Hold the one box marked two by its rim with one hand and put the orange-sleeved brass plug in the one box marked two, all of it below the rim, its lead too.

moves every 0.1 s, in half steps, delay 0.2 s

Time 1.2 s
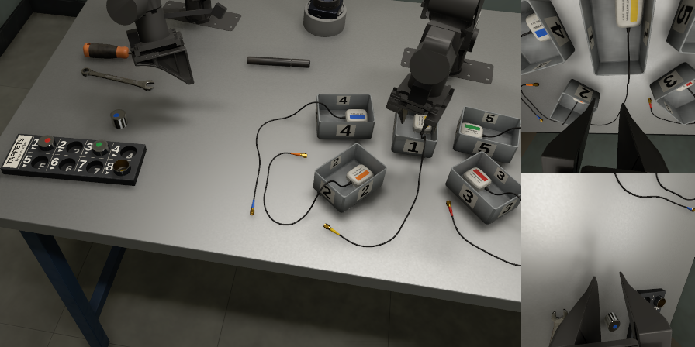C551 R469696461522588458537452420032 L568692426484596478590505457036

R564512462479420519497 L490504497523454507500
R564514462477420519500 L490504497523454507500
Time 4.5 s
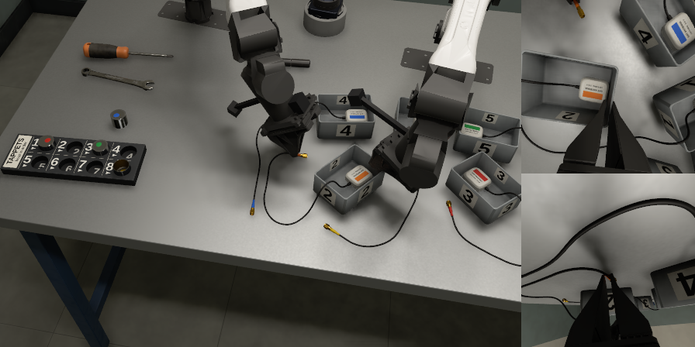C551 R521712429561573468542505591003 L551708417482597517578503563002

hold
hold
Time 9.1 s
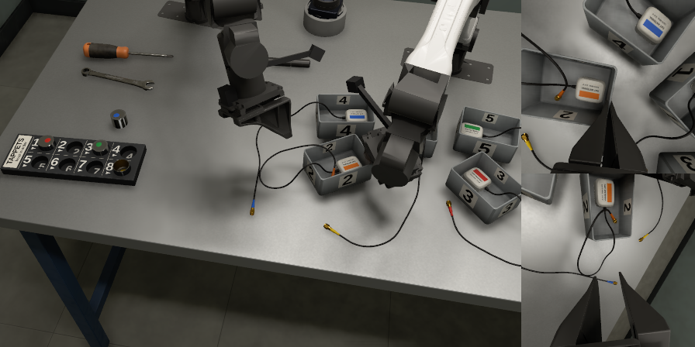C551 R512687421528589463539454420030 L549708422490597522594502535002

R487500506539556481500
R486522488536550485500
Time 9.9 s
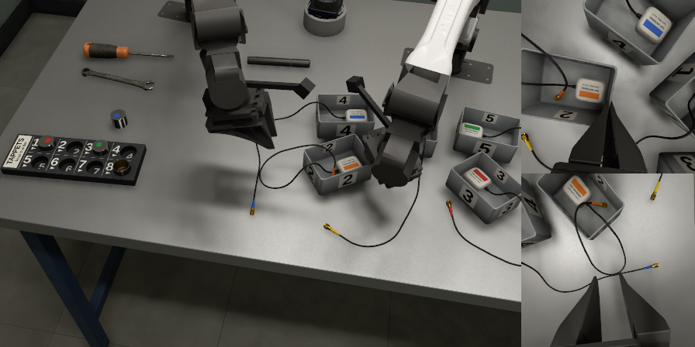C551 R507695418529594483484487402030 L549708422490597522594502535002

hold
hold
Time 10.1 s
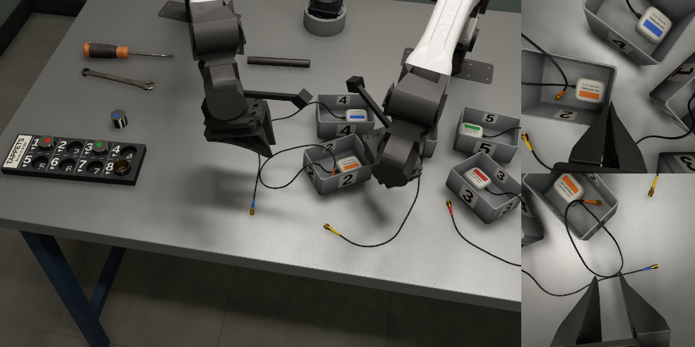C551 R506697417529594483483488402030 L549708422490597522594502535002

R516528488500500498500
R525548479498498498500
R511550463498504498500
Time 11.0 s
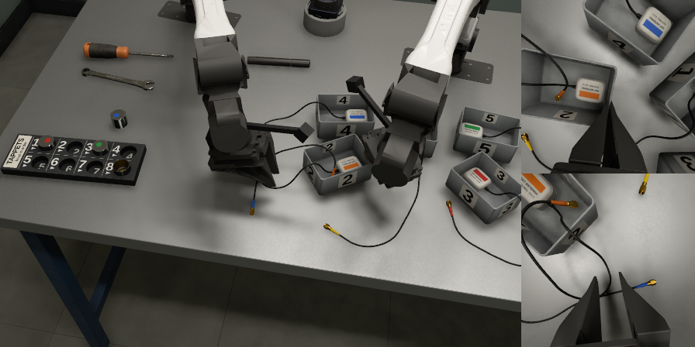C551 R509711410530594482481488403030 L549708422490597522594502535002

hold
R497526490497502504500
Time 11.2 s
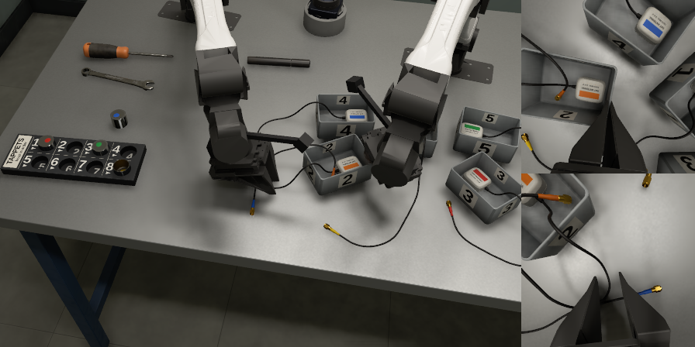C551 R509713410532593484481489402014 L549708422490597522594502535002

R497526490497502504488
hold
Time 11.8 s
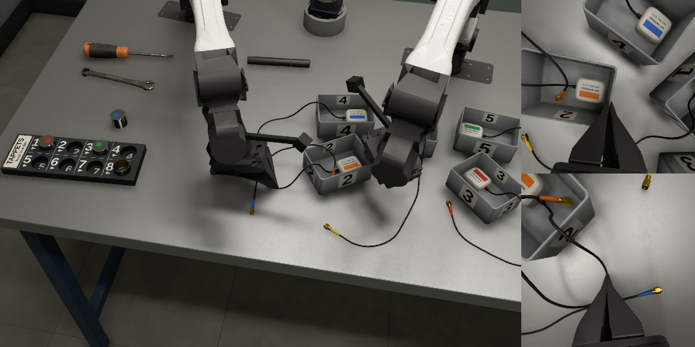C551 R509713409532593481481487403000 L549708422490597522594502535002

hold
hold
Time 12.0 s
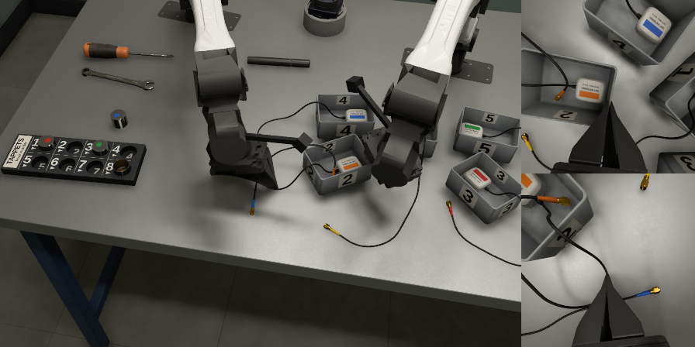C551 R509713408532593481481487403000 L549708422490597522594502535002

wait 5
R497528504506502503516
hold
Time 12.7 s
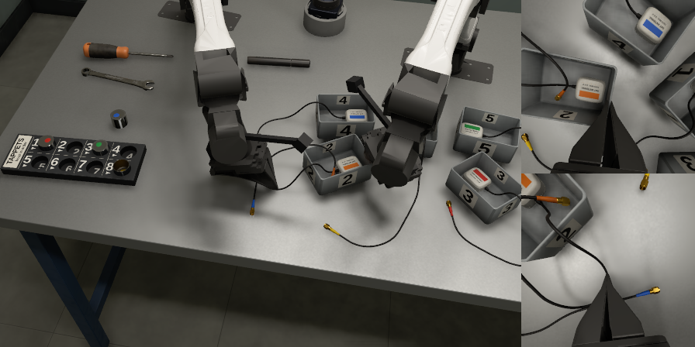C551 R509713408532593481481486403000 L549708422490597522594502535002

hold
hold
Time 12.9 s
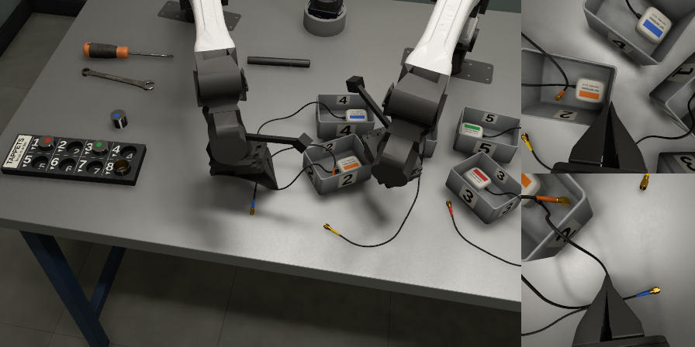C551 R509713408532593480481486403012 L549708422490597522594502535002

hold
R497536506
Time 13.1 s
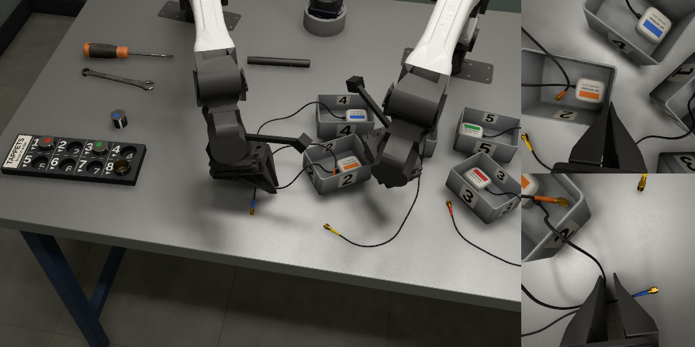C551 R509713408532593480481486403016 L549708422490597522594502535002

R497544506506502503496
R499546506
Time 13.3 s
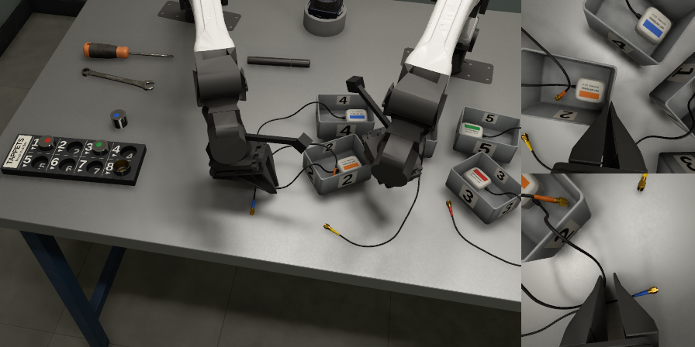C551 R509713408532593480481486403016 L549708422490597522594502535002

L502524502
hold
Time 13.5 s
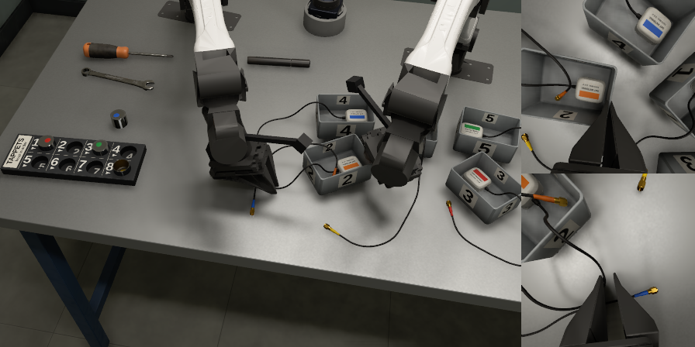C551 R509713408532593480481486403012 L549708422490597522594502535002

R497544506507502505488
hold
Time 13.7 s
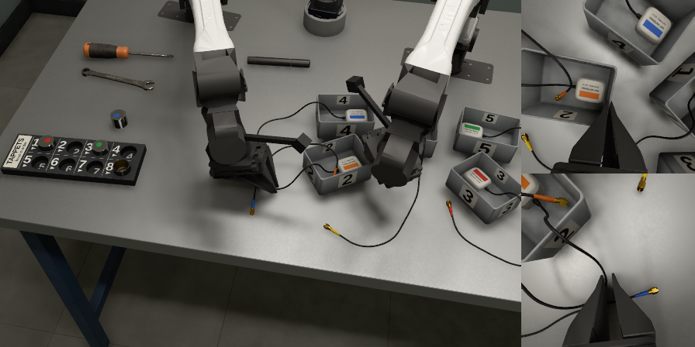C551 R509713408532593480481486403012 L549708422490597522594502535002

hold
hold
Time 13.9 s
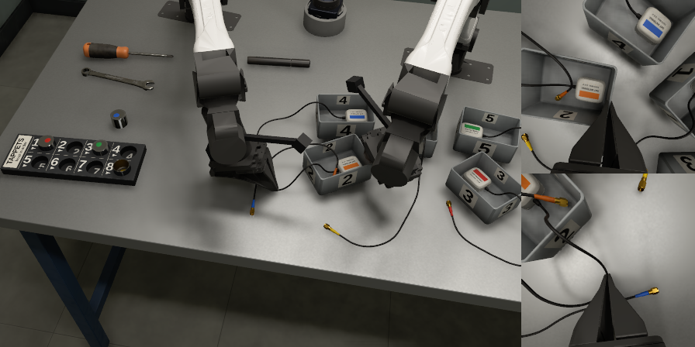C551 R509713408532593480481486403000 L549708422490597522594502535002

hold
R499494506501500504500
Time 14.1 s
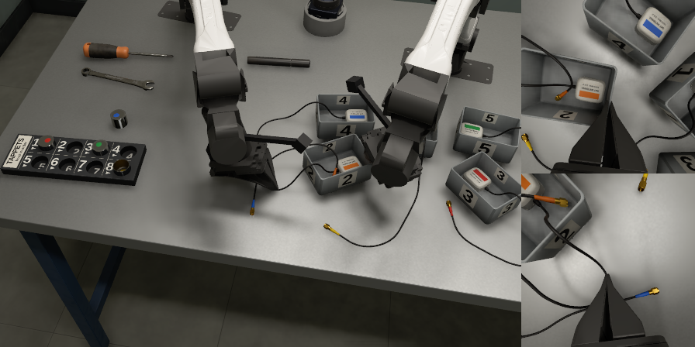C551 R509713408532593480481486403000 L549708422490597522594502535002

R505448511496496501500
R517412521488488500500
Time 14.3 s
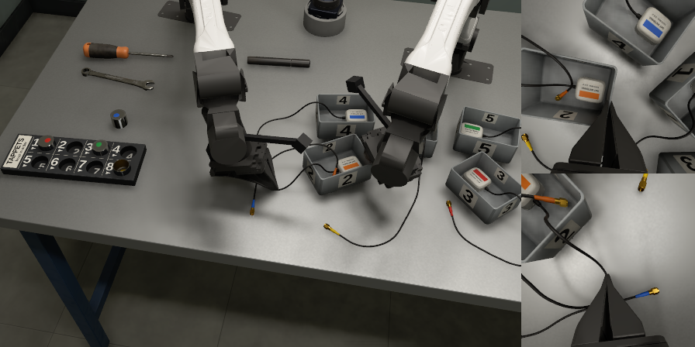C551 R509713408532593480481486403000 L549708422490597522594502535002

R536388529478478495500
R560386545475466490500
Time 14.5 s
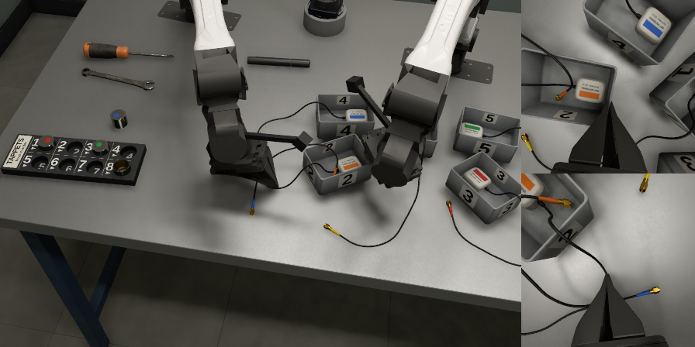C551 R510710410532593482482487402000 L549708422490597522594502535002

R576402561478458487500
R587426571480452487500
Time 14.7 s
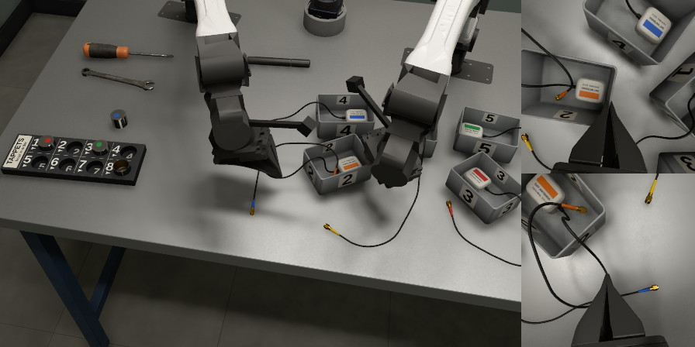C551 R513701413535591479490481402000 L549708422490597522594502535002

R587444575481448489500
R584456576477444491500
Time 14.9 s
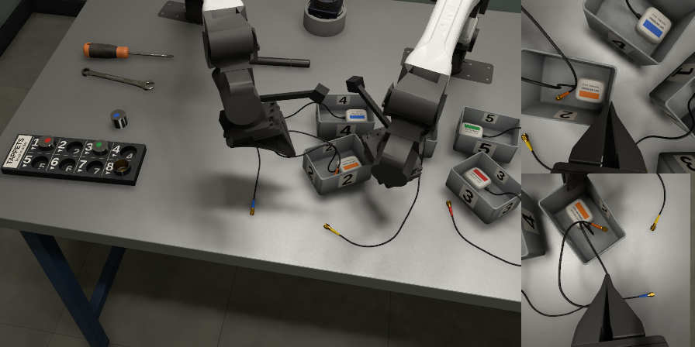C551 R521692419542588478504475403000 L549708422490597522594502535002

R577458571475442492500
R552466550481458493500
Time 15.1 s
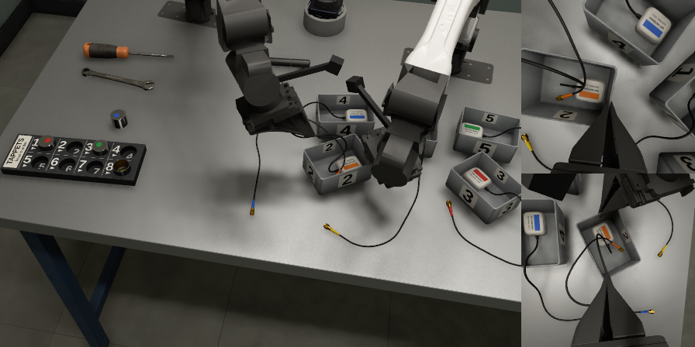C551 R530688426548586481519469407000 L549708422490597522594502535002

hold
R509478509494494497500
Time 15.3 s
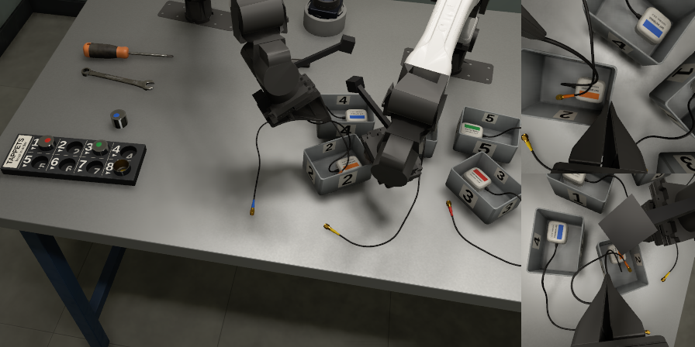C551 R537686433554583485537461416000 L549708422490597522594502535002

hold
R500484498492496497500
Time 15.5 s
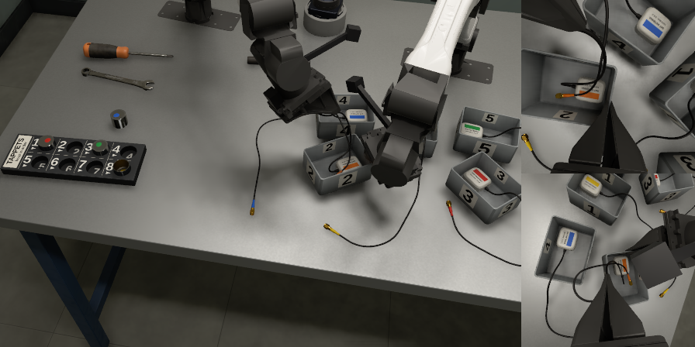C551 R538686434554583486539460417000 L549708422490597522594502535002

R498502484481486493500
R500518472465472487500
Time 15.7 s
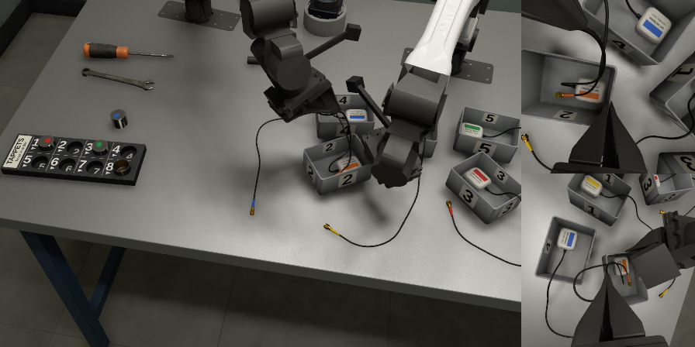C551 R538686434554583486539460417000 L549708422490597522594502535002

R499524464452460485500
R501524462441452486500
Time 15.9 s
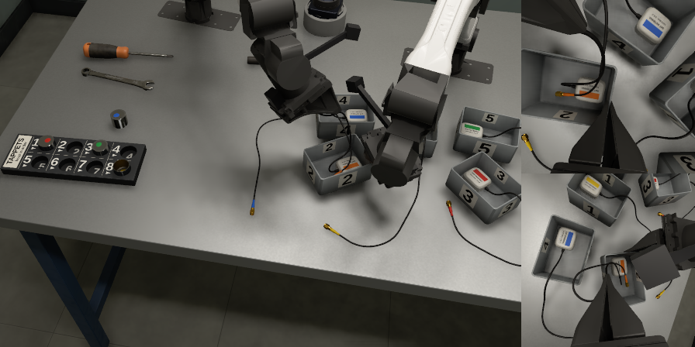C551 R538687432557580482542453423000 L549708422490597522594502535002

R503528466439448489500
R502538474440446496500
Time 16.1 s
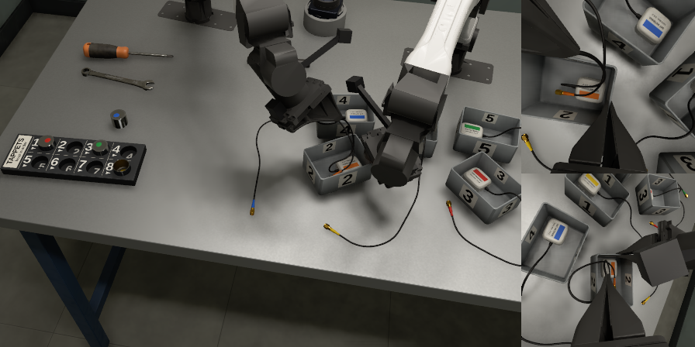C551 R538687428564573477549437440000 L549708422490597522594502535002

R500542484443446506500
R501540490444446512500
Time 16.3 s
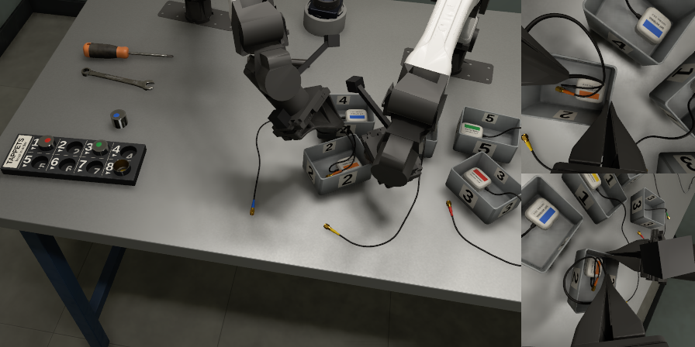C551 R539688425571565473556425465000 L549708422490597522594502535002

R499532494445444521500
R502526500448442527500
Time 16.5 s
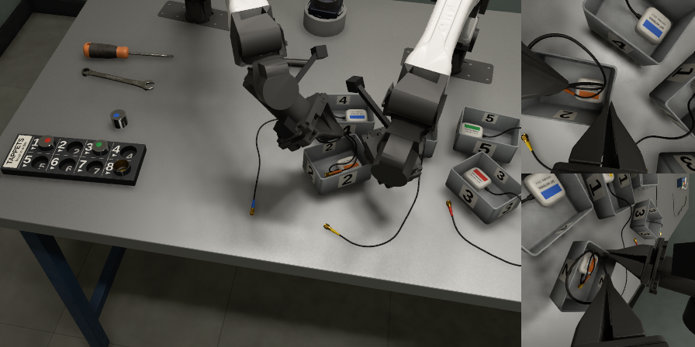C551 R539692424574562474562422491000 L549708422490597522594502535002

R507526507451440530500
R511530510454438528500
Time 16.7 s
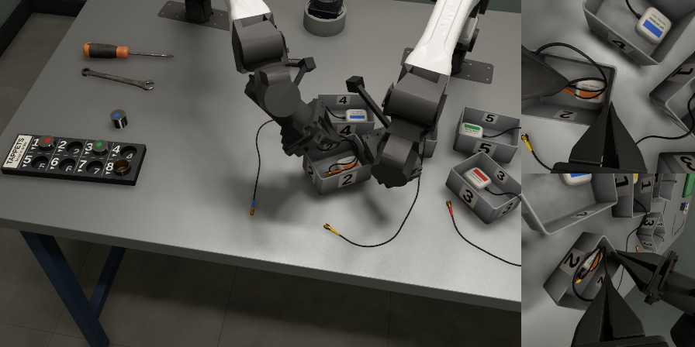C551 R538695423574563476567428517000 L549708422490597522594502535002

R515532506454440510500
R520532499455442490500
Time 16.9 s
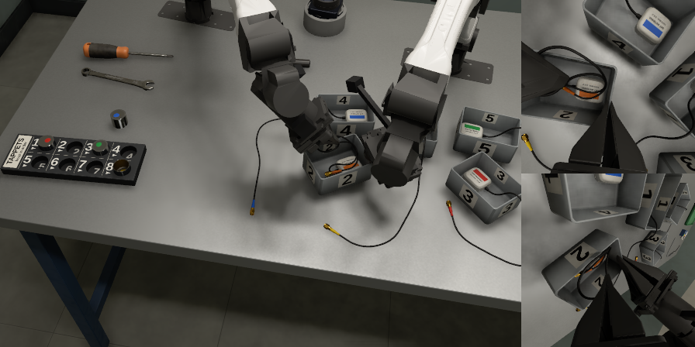C551 R539697424572567481566443549000 L549708422490597522594502535002

R525534493454444481500
R519540493450446483500
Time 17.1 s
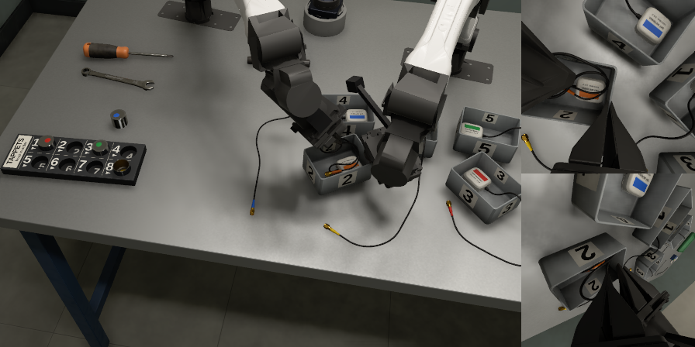C551 R540698424575564483557450565000 L549708422490597522594502535002

R501546482448456497500
R485548474448468511500
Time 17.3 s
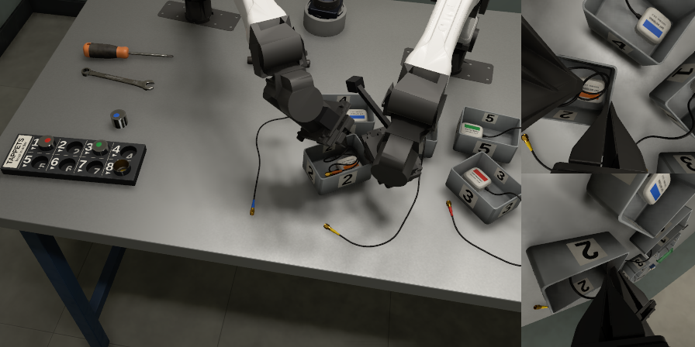C551 R543700423582556488541459582000 L549708422490597522594502535002

R478540471455480518500
R475534474465488519500
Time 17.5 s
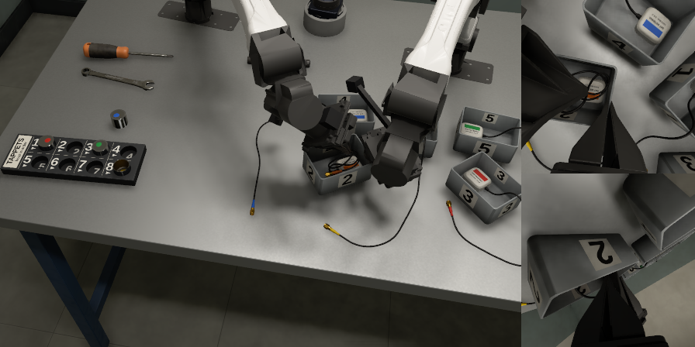C551 R543703421583554489528475593000 L549708422490597522594502535002

R480520483480494513500
R483518492492500511515
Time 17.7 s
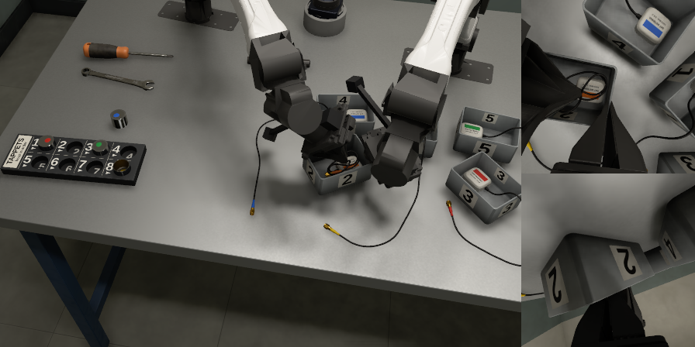C551 R541706418581557486523491597000 L549708422490597522594502535002

hold
hold
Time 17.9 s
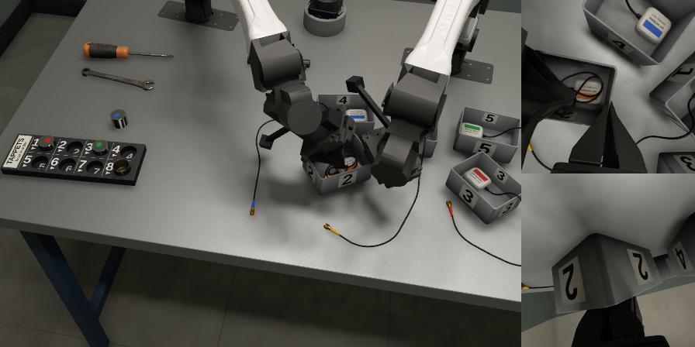C551 R540706417580558485520497598000 L549708422490597522594502535002

hold
R486512500
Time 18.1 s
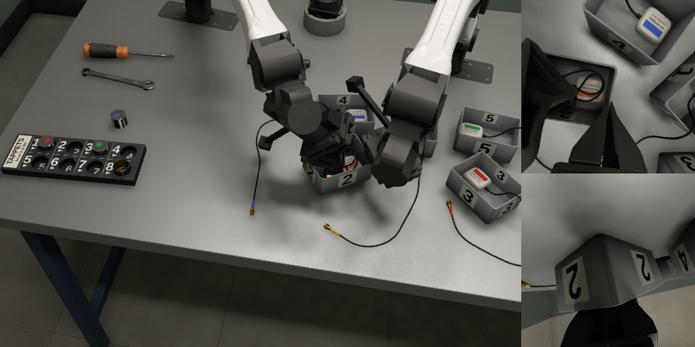C551 R540706417580558485521498598015 L549708422490597522594502535002

R471496502501506506500
R453476508503510506500
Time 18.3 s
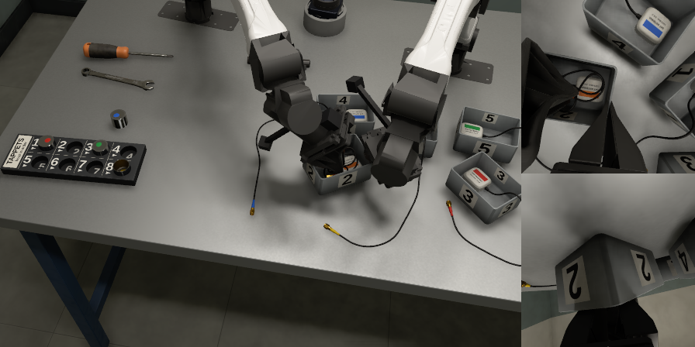C551 R540706416580558484521498598015 L549708422490597522594502535002

R430450510503514505500
R424420510500514502500
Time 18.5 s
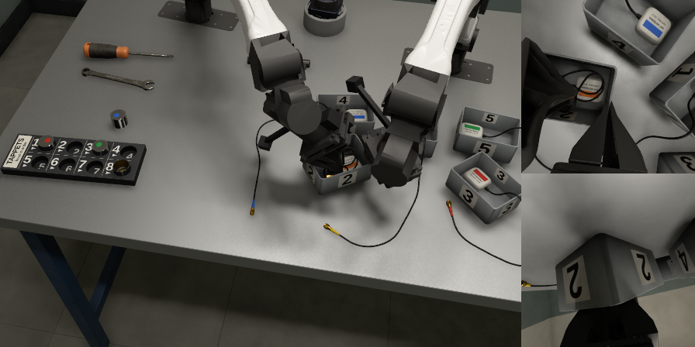C551 R538706417579559484522498598015 L549708422490597522594502534002

R438392508498512500500
R465382507
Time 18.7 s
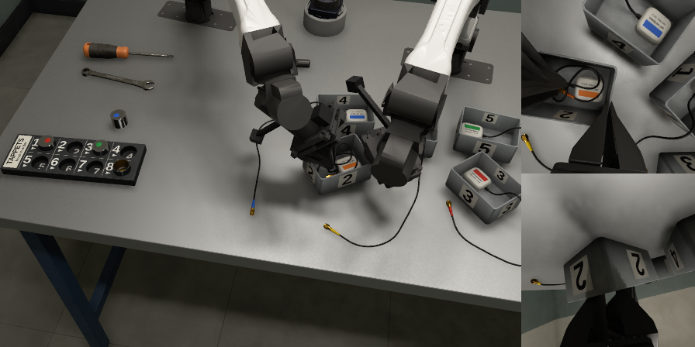C551 R532702418578560482526496596015 L549708422490597522594502535002

R497396510496500499500
R521422511496496501503
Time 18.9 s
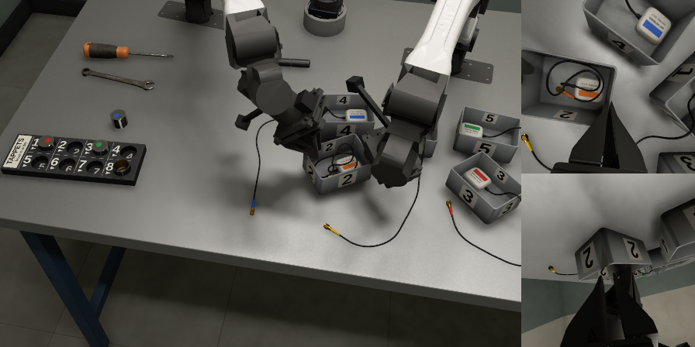C551 R526692419577560479529496596015 L549708422490597522594502534002

R519462509
R508492501 L502524502503504496500
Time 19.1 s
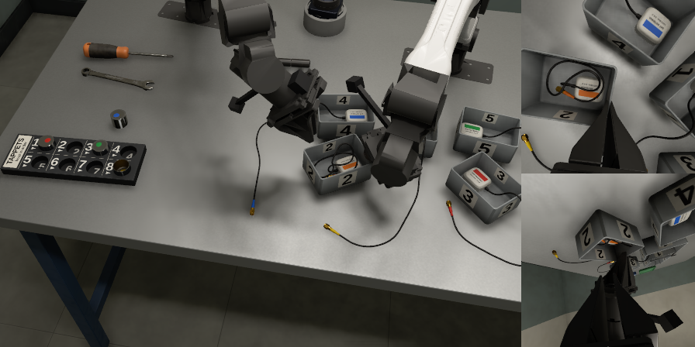C551 R528683420577560479528496596018 L549708422490597522594502534002

R500512500
hold
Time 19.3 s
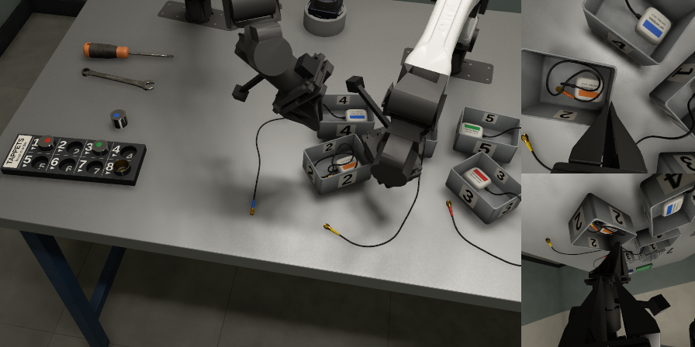C551 R528680420578560479528498596018 L549708422490597522594502534002

hold
R498506500500500500500
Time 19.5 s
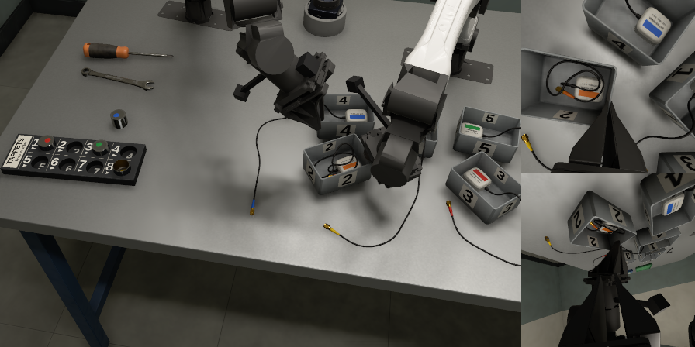C551 R528681420578560479528497596018 L549708422490597522594502534002

hold
hold
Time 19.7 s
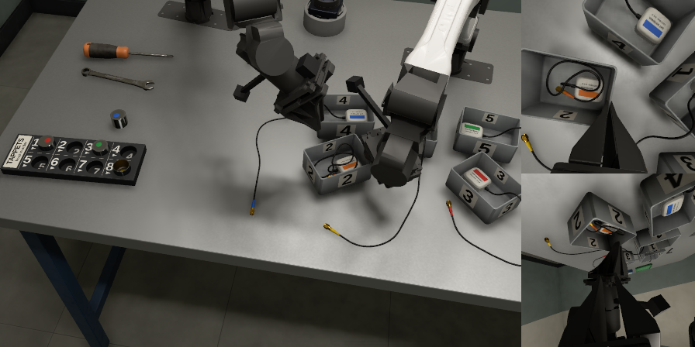C551 R528681420578560479528497596018 L549708422490597522594502534002

R502500500
hold
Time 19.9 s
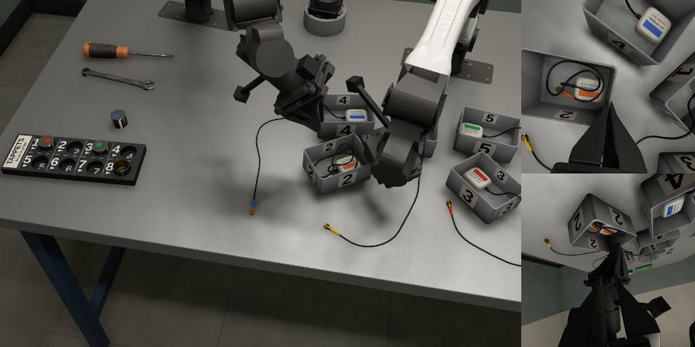C551 R528682420577560479528497596018 L549708422490597522594502534002

hold
R494494511500500500522 L502524502503504496520
R490490525 L502520502
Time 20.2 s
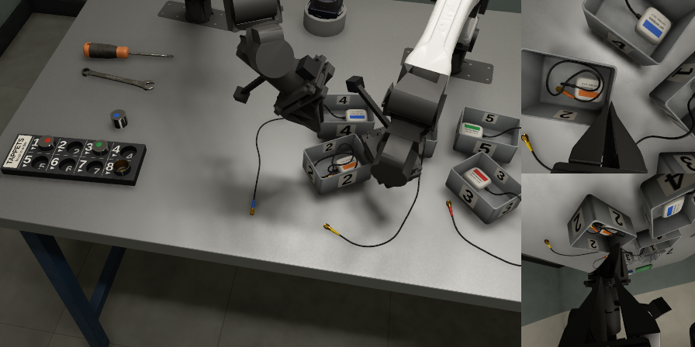C551 R528682420577560480528497596018 L549708422490597522594502534002

R485480538 L504500503501504496500
R480468540496502499500 L505474505496504497500
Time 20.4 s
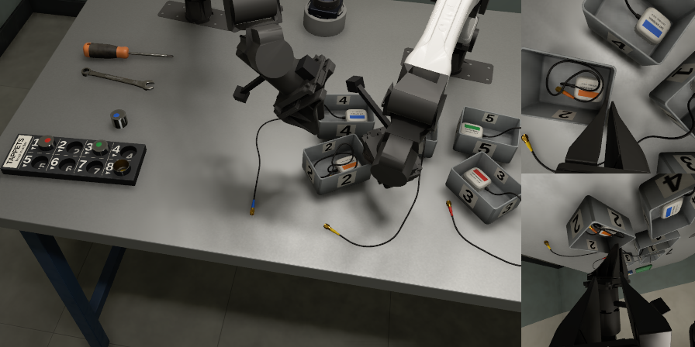C551 R528683422577561480528496596040 L549708422490597522594502534022

R478462541 L509442511492502503500
R479464537494502497500 L514416518485500508506
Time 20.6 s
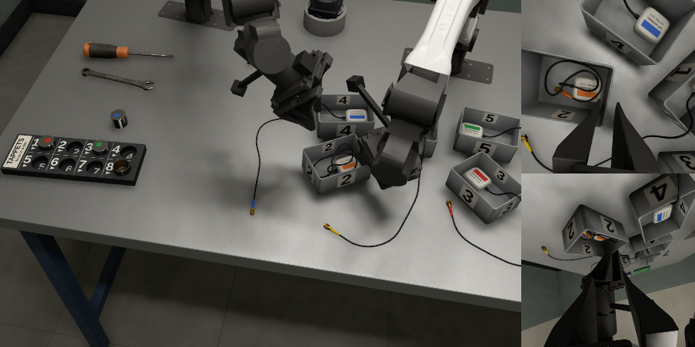C551 R526681427577561481528495596040 L550706423491597522594501534022

R479472533 L522414529481500507500
R482478530496502497500 L529430540483500508512
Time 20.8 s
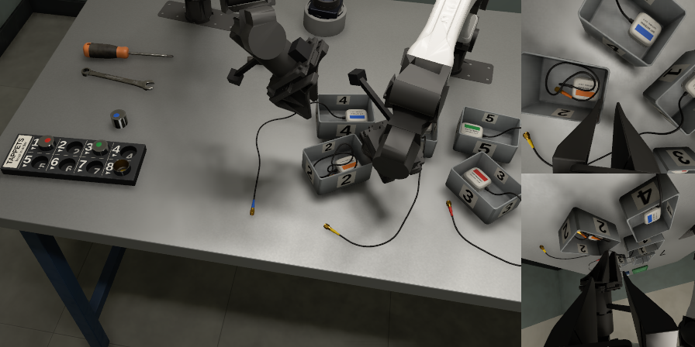C551 R524678431577561480529496596040 L551700424489598519594504534028

R486482526 L531454541489498505500
R491482521 L526472530494498503500
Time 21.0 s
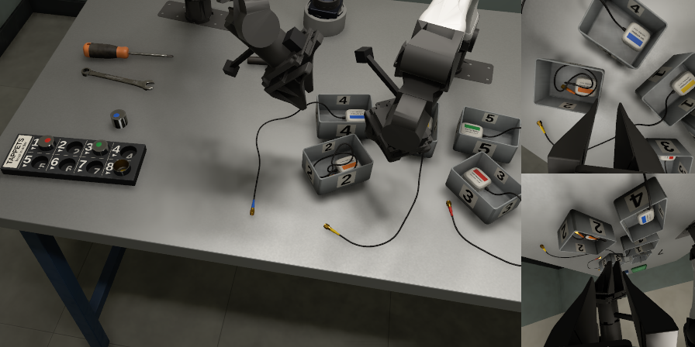C551 R522677433577560479529496596040 L553692428487598512594509534040

R494484511 L516484516496498501500
L509492507
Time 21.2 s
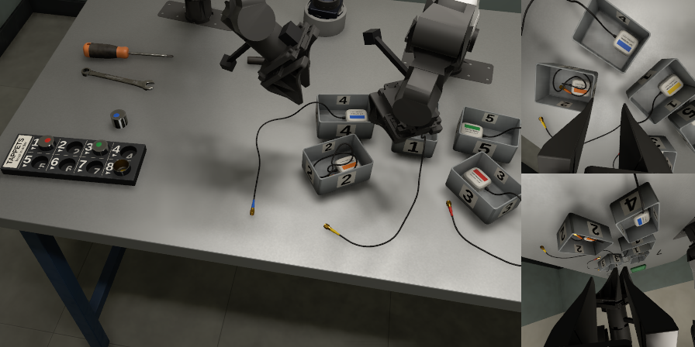C551 R521676436577560479529496595040 L556689431486598510593510534040

hold
hold
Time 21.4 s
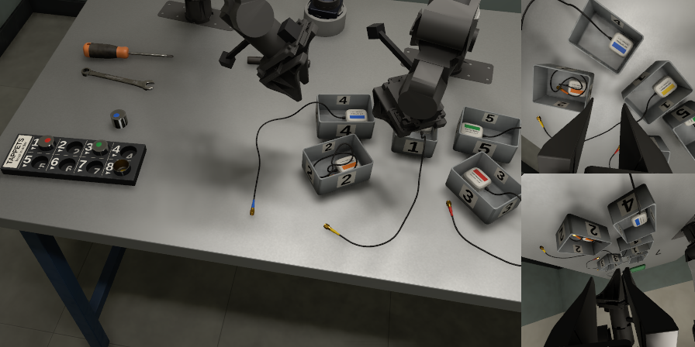C551 R521676436577560479530496595040 L556689432485598510593510534040

hold
hold
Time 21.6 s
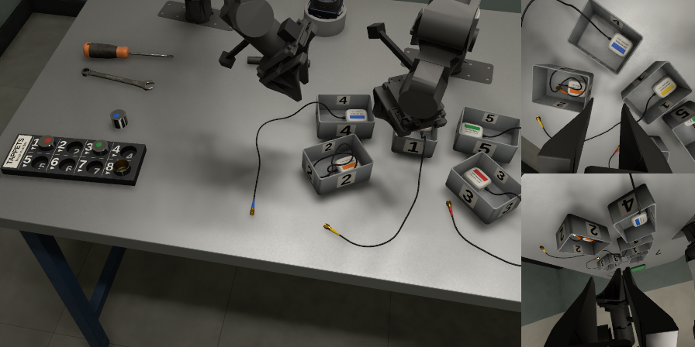C551 R521676436577560479530496595040 L556689432486598510593510534040

hold
hold
